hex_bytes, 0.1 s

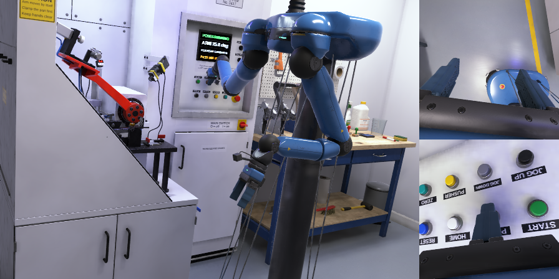R 20 188 2589, -28 65 71, -93 0 -37, 0. L 157 492 1333, -39 90 -18, -18 12 98, 94. Base. Camera 1457, 2 21 98, 99 -11 0

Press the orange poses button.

800800800800800800FFF800800800800800800000800800800
